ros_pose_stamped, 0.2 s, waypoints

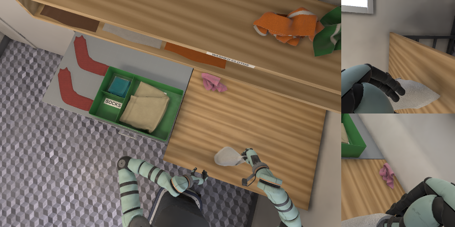R 583 -102 1114, 3 5 -100, 89 45 5, 0, tips 13 29 106, 19 42 106, 4 42 106. L 432 47 972, 64 -2 -77, 3 100 0, 30, tips 12 -18 105, 18 -61 106, 4 -60 106. Base. Camera 452 220 2073, 19 8 -98, 38 -93 0
right_pose: {position: {x: 0.5829, y: -0.1015, z: 1.1136}, orientation: {x: 0.526, y: 0.850, z: 0.029, w: 0.001}}
right_gripper: {position: 0.0001}
right_thumb: {thumb_x: 0.0127, thumb_y: 0.0293, thumb_z: 0.1057}
right_index: {index_x: 0.0185, index_y: 0.0424, index_z: 0.1056}
right_middle: {middle_x: 0.0040, middle_y: 0.0416, middle_z: 0.1064}
left_pose: {position: {x: 0.4322, y: 0.0467, z: 0.9720}, orientation: {x: 0.016, y: 0.940, z: -0.004, w: 0.342}}
left_gripper: {position: 0.0302}
left_thumb: {thumb_x: 0.0123, thumb_y: -0.0177, thumb_z: 0.1047}
left_index: {index_x: 0.0180, index_y: -0.0605, index_z: 0.1057}
left_middle: {middle_x: 0.0036, middle_y: -0.0603, middle_z: 0.1056}
base: {forward: 0.0000, left: 0.0000, turn_left: 0.000}

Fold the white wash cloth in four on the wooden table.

right_pose: {position: {x: 0.5838, y: -0.1008, z: 1.1140}, orientation: {x: 0.577, y: 0.817, z: 0.019, w: 0.001}}
right_gripper: {position: 0.0002}
right_thumb: {thumb_x: 0.0168, thumb_y: 0.0651, thumb_z: 0.0878}
right_index: {index_x: 0.0145, index_y: 0.0201, index_z: 0.0935}
right_middle: {middle_x: 0.0043, middle_y: 0.0290, middle_z: 0.0988}
left_pose: {position: {x: 0.4322, y: 0.0469, z: 0.9720}, orientation: {x: 0.016, y: 0.940, z: -0.004, w: 0.342}}
left_thumb: {thumb_x: 0.0122, thumb_y: -0.0178, thumb_z: 0.1047}
left_middle: {middle_x: 0.0035, middle_y: -0.0603, middle_z: 0.1057}
